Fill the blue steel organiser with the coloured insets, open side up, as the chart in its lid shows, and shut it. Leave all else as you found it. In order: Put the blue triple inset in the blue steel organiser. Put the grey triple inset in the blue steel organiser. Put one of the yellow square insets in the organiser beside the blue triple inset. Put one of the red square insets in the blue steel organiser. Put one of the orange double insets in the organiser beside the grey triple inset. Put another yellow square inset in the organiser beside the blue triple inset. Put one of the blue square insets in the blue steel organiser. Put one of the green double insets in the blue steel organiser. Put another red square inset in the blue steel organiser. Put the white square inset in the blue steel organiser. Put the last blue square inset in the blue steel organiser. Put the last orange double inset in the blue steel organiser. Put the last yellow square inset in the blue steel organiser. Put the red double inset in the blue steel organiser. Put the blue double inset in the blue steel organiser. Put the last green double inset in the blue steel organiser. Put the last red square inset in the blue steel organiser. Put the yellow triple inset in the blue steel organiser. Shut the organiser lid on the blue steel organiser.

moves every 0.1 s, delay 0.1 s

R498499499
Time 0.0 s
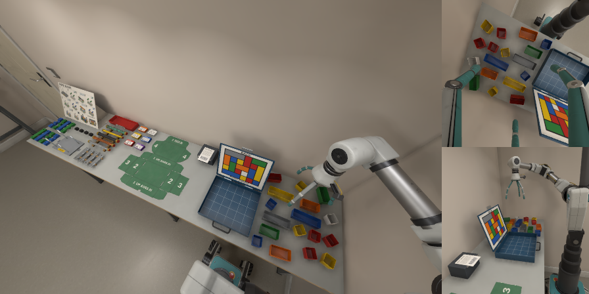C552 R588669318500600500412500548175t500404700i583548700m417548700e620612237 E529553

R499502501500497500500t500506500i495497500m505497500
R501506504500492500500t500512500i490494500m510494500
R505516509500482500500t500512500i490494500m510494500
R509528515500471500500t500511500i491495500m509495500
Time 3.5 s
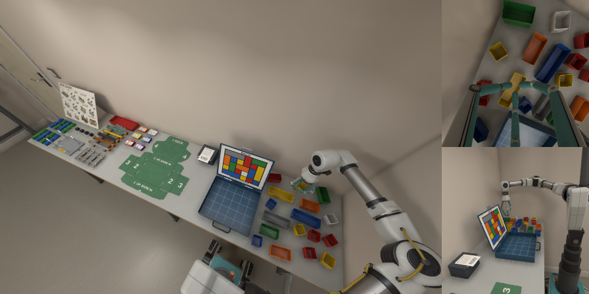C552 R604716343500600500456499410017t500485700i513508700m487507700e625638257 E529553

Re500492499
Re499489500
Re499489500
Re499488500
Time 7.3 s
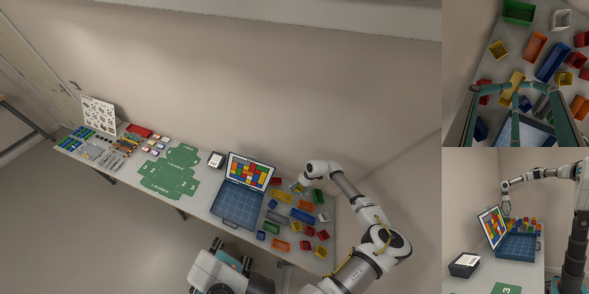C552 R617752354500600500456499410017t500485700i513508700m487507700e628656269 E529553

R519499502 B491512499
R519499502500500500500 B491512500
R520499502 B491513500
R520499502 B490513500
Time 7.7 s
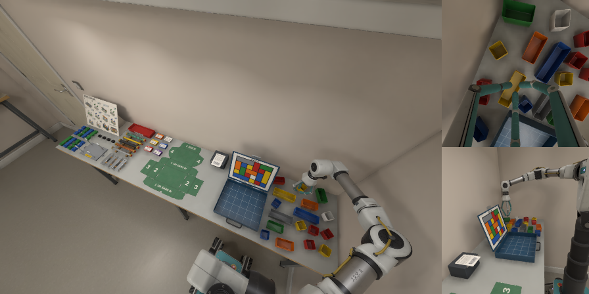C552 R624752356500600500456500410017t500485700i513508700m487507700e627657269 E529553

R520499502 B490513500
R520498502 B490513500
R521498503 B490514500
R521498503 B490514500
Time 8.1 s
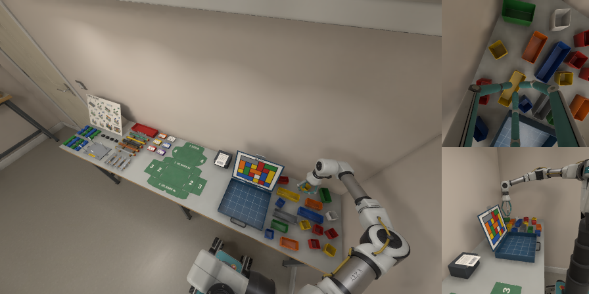C552 R631752356500600500456500410017t500485700i513508700m487507700e627658269 E529553

R520498503 B490513500
R520498503 B491513499
R521499502 B491513499
R521499502 B491513500
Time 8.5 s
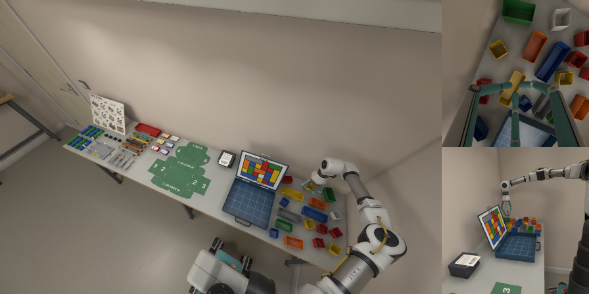C552 R638752358500600500456500410017t500485700i513508700m487507700e626660271 E529553

R520499502 B490513500
R519498502 B491512500
R518498502 B492511500
R517498502 B492511500
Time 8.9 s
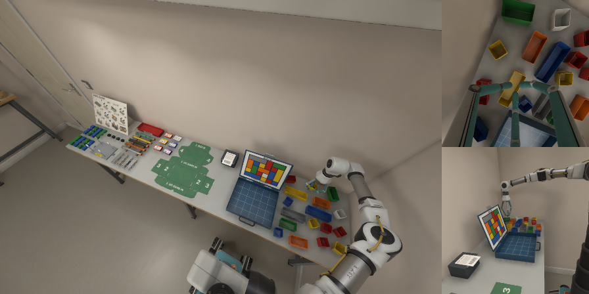C552 R645752358500600500456500410017t500485700i513508700m487507700e627661272 E529553

R517499502 B492510500
R515498501 B493510500
R514498501 B494509500
R513499501 B494508500
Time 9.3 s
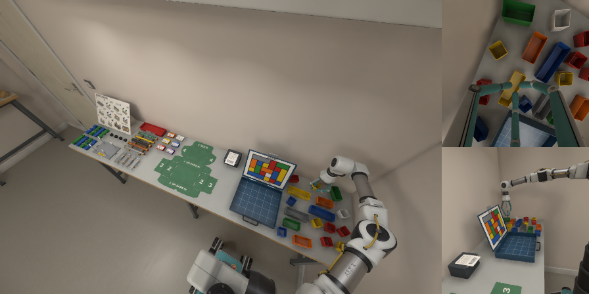C552 R651752359500600500456500410017t500485700i513508700m487507700e624663275 E529553

R511499501 B494507500
R510499500 B495506500
R508498500 B496506500
R506498501 B497505500
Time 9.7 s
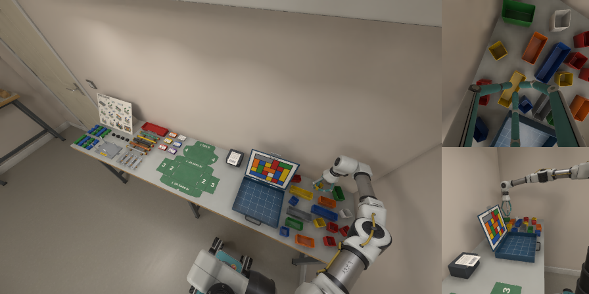C552 R656752360500600500456500410017t500485700i513508700m487507700e623664277 E529553

R505499500 B497504500
R502498500
R502499499 B499501500
hold
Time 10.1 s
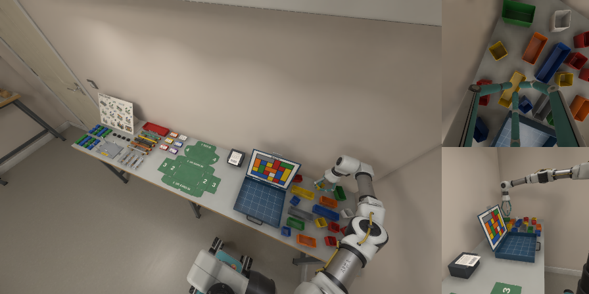C552 R658752360500600500456500410017t500485700i513508700m487507700e623665278 E529553

hold
hold
hold
E492501
E470504
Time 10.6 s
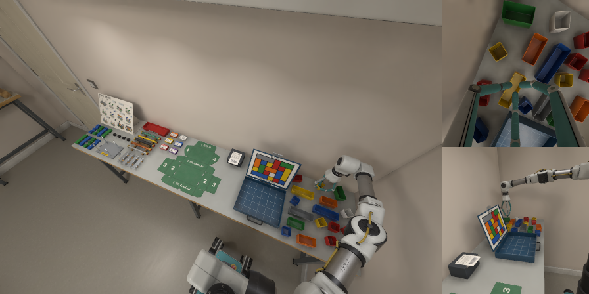C552 R658752360500600500456500410017t500485700i513508700m487507700e623665278 E529553

E438509
E405514
E380517
E368519
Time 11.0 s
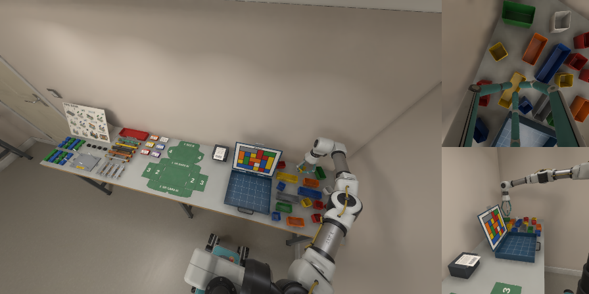C554 R627752392500600500476500403017t500485700i513508700m487507700e611664304 E516554

E370519
E387517
E417512
E452507
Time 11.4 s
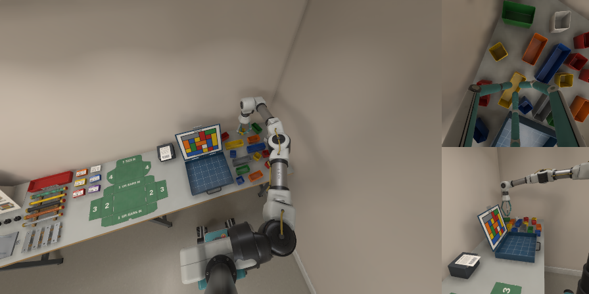C559 R525751438500600500531500405017t500485700i513508700m487507700e557663355 E484559

hold
hold
hold
hold
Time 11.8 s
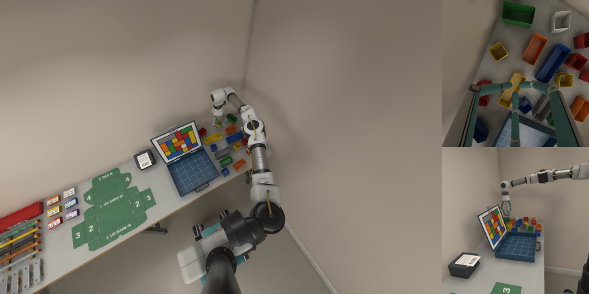C560 R492750440500600500546500411017t500485700i513508700m487507700e537663363 E475560

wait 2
R506501496
R515505495
R532512493
R547518491
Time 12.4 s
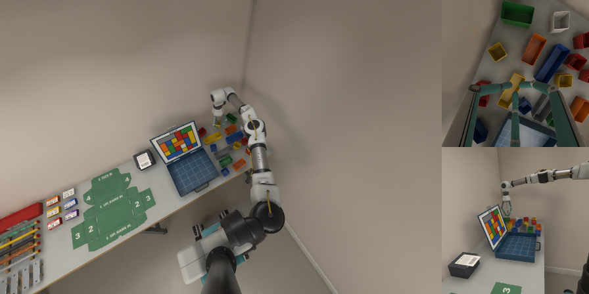C560 R493751440500600500547500412017t500485700i513508700m487507700e539663363 E475560

R560524490
R564526489
R556524490
R543521491
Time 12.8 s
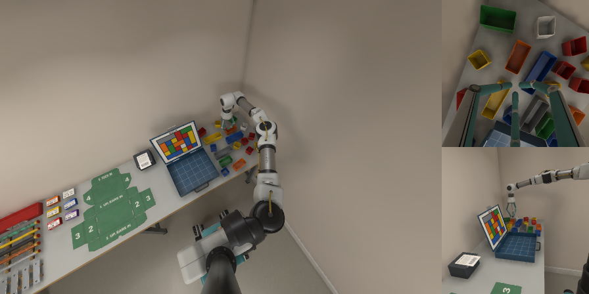C560 R512759437500600500547500412017t500485700i513508700m487507700e558665361 E475560

R529517493
R518513495
R510512496
R505512497
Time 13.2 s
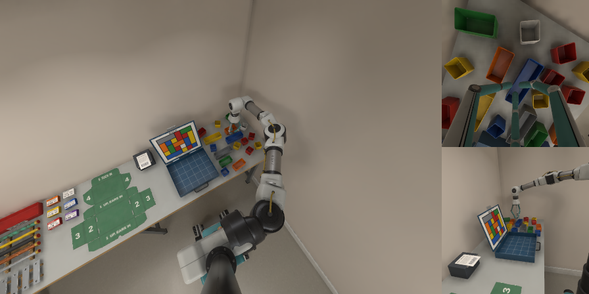C560 R521765435500600500547500412017t500485700i513508700m487507700e563667359 E475560

R502513498
R501511498
R500508498
hold
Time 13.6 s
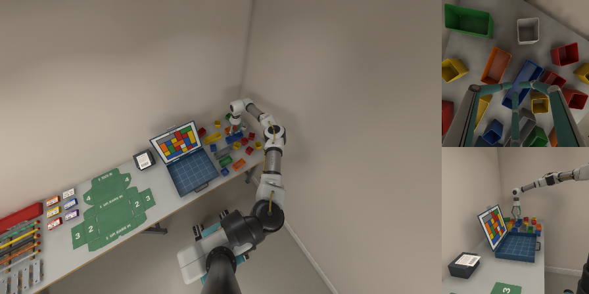C560 R522769435500600500547500412017t500485700i513508700m487507700e562669359 E475560

hold
hold
R499498498
hold
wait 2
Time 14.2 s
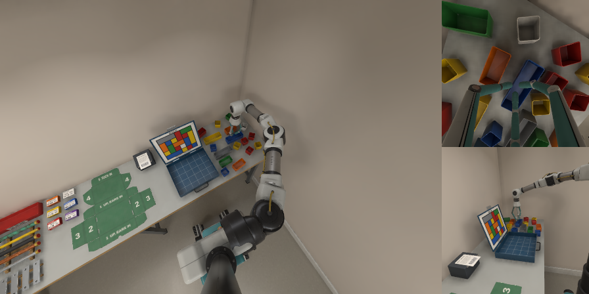C560 R522770435500600500547500412017t500485700i513508700m487507700e562670359 E475560

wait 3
R499504499
R498511500
R498516500
R498517499
R499512498
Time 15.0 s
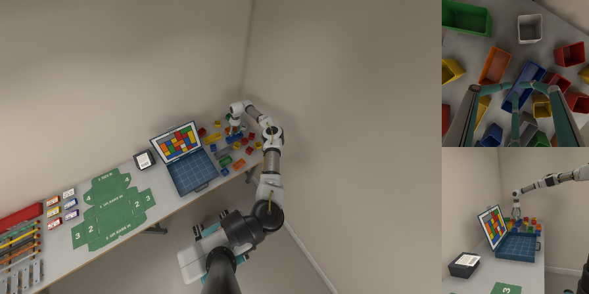C560 R522774436500600500547500412017t500485700i513508700m487507700e560672359 E475560

R500506498
hold
hold
hold
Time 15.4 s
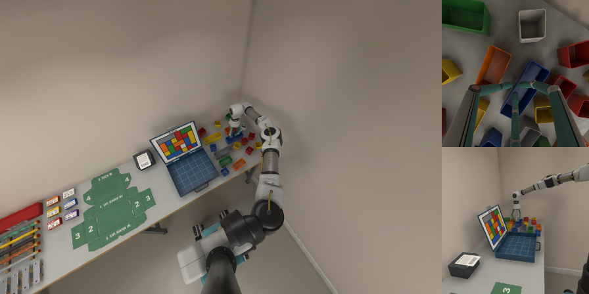C560 R522777436500600500547500412017t500485700i513508700m487507700e559673359 E475560

Rt500504500i497498500m503498500
Rt500506500i495497500m505497500
Rt500506500i495497500m505497500
Rt500506500i495497500m505497500
Rt500501500i495497500m505497500
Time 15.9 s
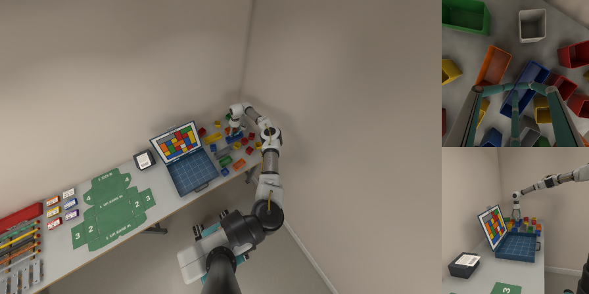C560 R522777436500600500547500412006t500491700i508505700m491505700e559674359 E475560

Ri495496499m501500499
Rt500506498i496497498m505497498
Rt500514495i491493495m511493495
Rt500518493i482489491m519488491
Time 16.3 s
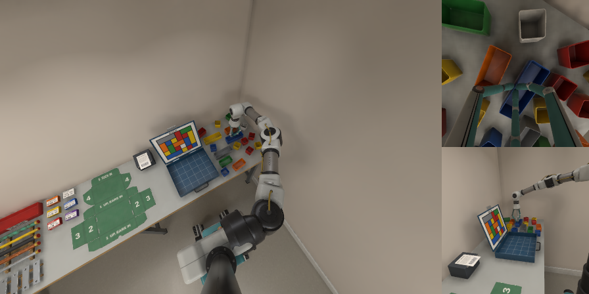C560 R522777436500600500547500412003t500491700i505504700m493504700e559674359 E475560

Rt500518493i479486489m520487490
R500497498t500518493i481487490m520487490
R500488498
R500475498
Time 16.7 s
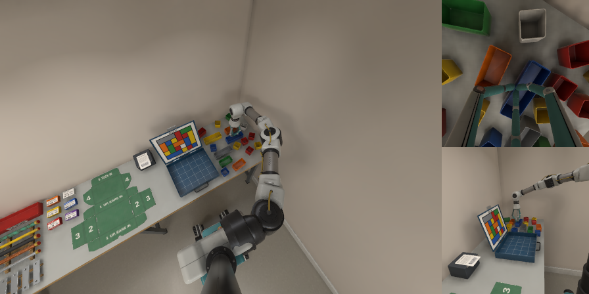C560 R522777436500600500547500412000t500493699i504504699m496504699e559674359 E475560

R499454497
R496440494
R483448478
R469467459499499499500e515475496
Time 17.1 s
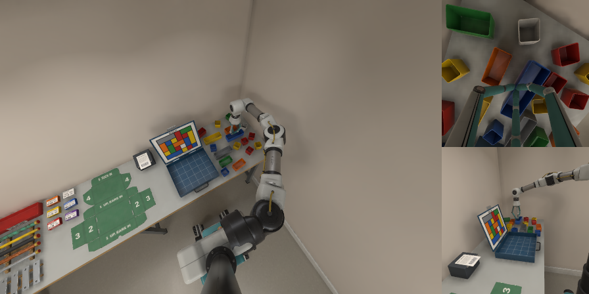C560 R521763435500600500547500412000t500494699i504504699m496504699e565665359 E475560

R456485444
R450494436
R447498433499499500500
R447498432499499500500
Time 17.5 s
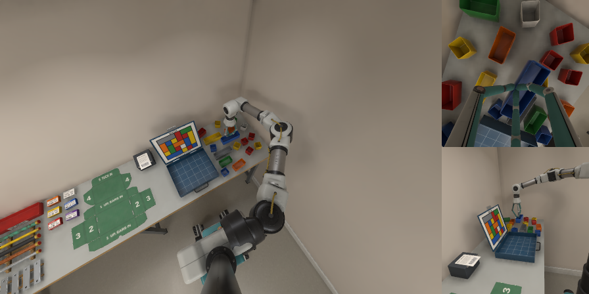C560 R508759419501600500547500412000t500494699i504504699m496504699e568660358 E475560

R447498432
R446498432498499500500e486495505
R445499432e480496506
R446499432e475495507
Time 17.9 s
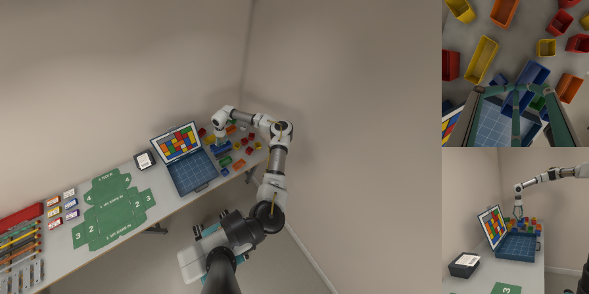C560 R491759398501600499548499412000t500494699i504504699m496504699e564658359 E475560

R447499431
R447498432499499499500
R447499432
R446499432
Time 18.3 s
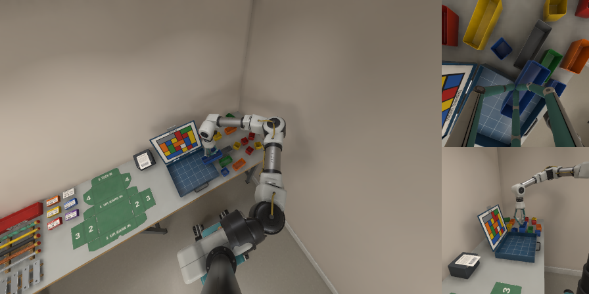C560 R474758376501600499549498413000t500494699i504504699m496504699e553656362 E475560

R446500432498499500500
R447499432e449502504
R447499433
R448499434499499500500
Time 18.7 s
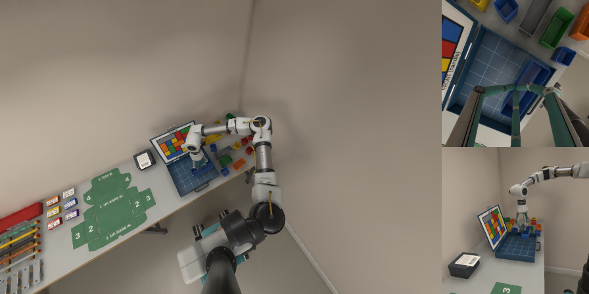C560 R457759355502600497550497413000t500494699i504504699m496504699e537657363 E475560

R454500442
R463501452
R474502465
R483504476e478502497
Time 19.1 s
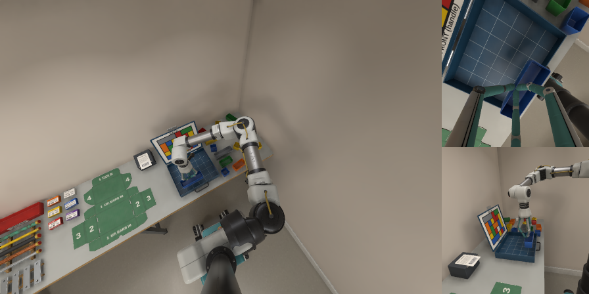C560 R444760338502600497550496414000t500494699i504504699m496504699e522659363 E475560

R490507486
R495509493
R498506497
Rt500517493m519486490
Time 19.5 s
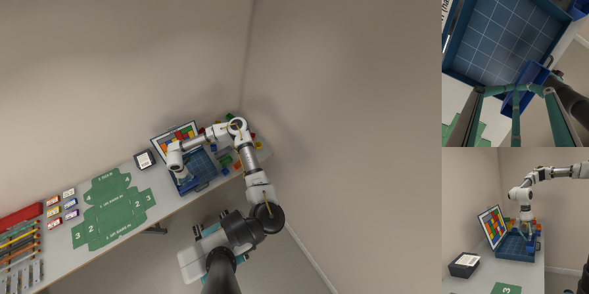C560 R441761334502600497550496414000t500494699i504504699m496504699e518658362 E475560

hold
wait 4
R500500499
hold
hold
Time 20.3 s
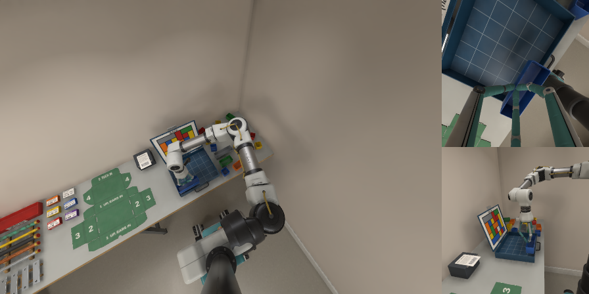C560 R440762334502600497550496414000t500494699i504504699m496504699e518658362 E475560

R499500499
hold
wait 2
R499501498499500500500
R498503498498500501500
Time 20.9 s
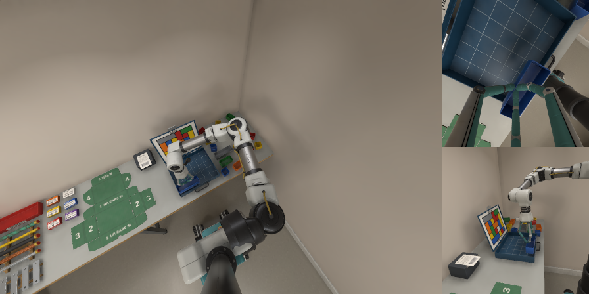C560 R440762334502600496550496414000t500494699i504504699m496504699e518659362 E475560

R498506498
R499509499
R499513499
R499516499
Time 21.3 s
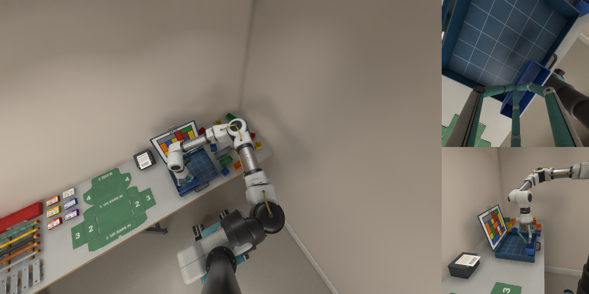C560 R440765333501600495550495414000t500494699i504504699m496504699e518661362 E475560

R499519498
R499521497
R500520496
R499517495
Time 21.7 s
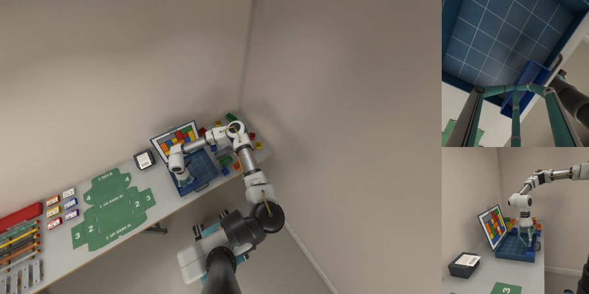C560 R440772333501600495550495414000t500494699i504504699m496504699e517665362 E475560

R499513495
R499509496
hold
R500502498
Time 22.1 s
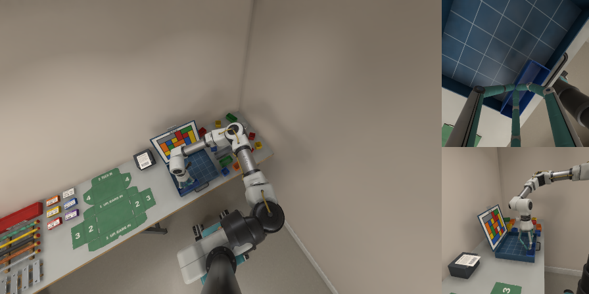C560 R439775332501600495550495414000t500493699i504504699m496504699e516667361 E475560

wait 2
Rt500509497i490494496m510494496
Rt500501500i500500501m500500501
Rt500499500i501500500m499500500
Rt500499500i501501500m499501500
Rt500498499i502501499m498501499
Rt500498499m498501499
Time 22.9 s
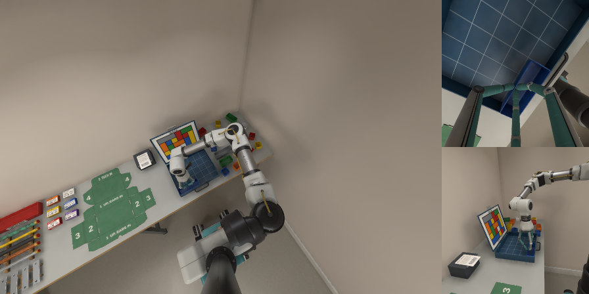C560 R439776332501600495550495414004t500491700i506505700m494505700e516668361 E475560

Rt500493500i506503500m494503500
Rt500495500i506502500m494502500
hold
Rm498500500
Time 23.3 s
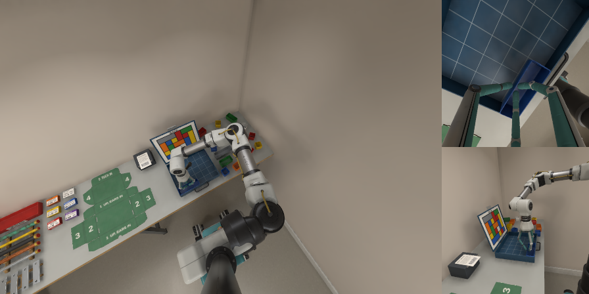C560 R439776332501600495550495414016t500485699i512508699m488508699e516668361 E475560

R499497498
R500492497
R500482497
R500469498
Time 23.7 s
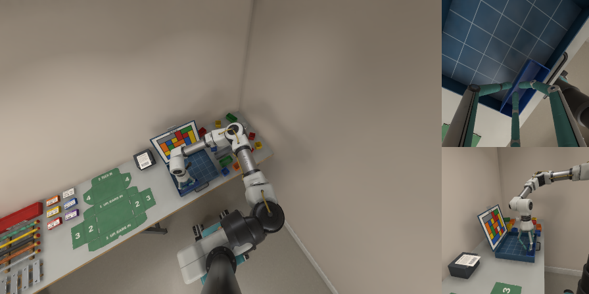C560 R440774332501600495550495414017t500485699i513508699m487508699e516667361 E475560

R510465507
R527472522
R544483537501500500500e552485507
R555491547e563487506
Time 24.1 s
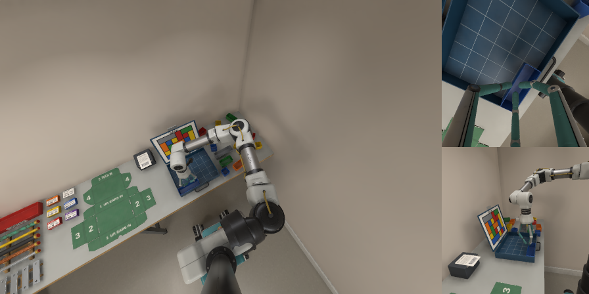C560 R446765338501600495550495414017t500485699i513508699m487508699e526661363 E475560

R560496552501500500500
R562498553501500500500
R562498553502500500500
R563499553
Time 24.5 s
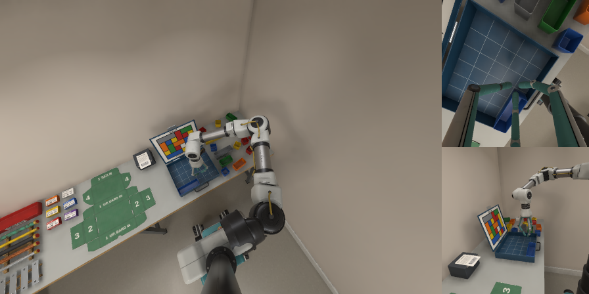C560 R463763353500600496550497414017t500485699i513508699m487508699e542657364 E475560

R563499554e560498489
R562499554502500499500
R562498554
R562499553502500500500
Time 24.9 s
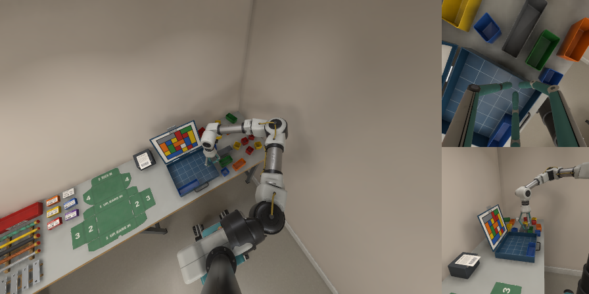C560 R485764373500600498550498414017t500485699i513508699m487508699e565658359 E475560

R558499549502500500500
R550501542
R538503532
R525505521e513503494
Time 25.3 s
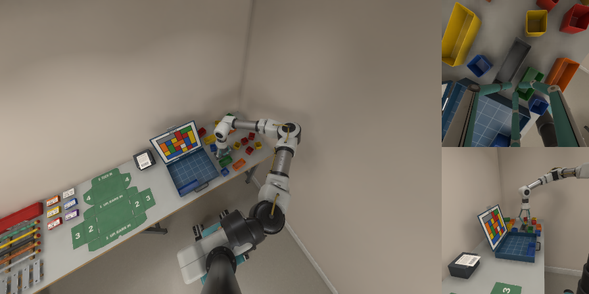C560 R501765387500600499550499414017t500485699i513508699m487508699e577659354 E475560

R515507512e506502497
R508510506
R504512502501500500500
R501513501
